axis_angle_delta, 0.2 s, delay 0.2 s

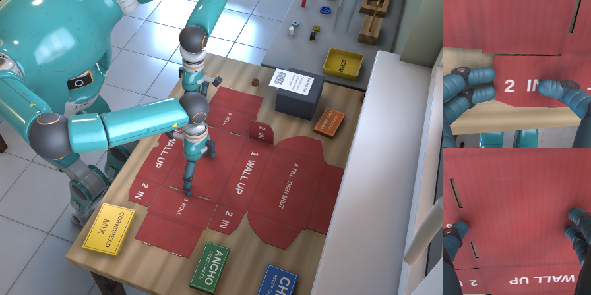R 588 -78 18, 1 1 -100, -19 98 0, 117, tips 0 -68 146, 12 67 147, -12 65 147. L 439 111 4, 2 -11 -99, 19 -97 11, 44, tips 0 31 130, 12 -30 131, -12 -30 131. Base. Camera 1023 -648 1000, -34 53 -78, 84 54 0

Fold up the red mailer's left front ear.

right position: 0.0 -0.2 -1.8; rotation: -0.11 0.98 -0.13 0.9; gripper: 10.1; thumb: 0.0 0.9 0.2; index: 0.0 -0.7 0.2; middle: 0.0 -0.5 0.1
left position: 0.2 -0.3 0.1; rotation: -0.98 -0.17 -0.13 3.1; gripper: 4.3; thumb: 0.0 0.1 0.0; index: 0.0 0.1 0.0; middle: 0.0 0.0 0.0
base: 0.0 0.0 0.0
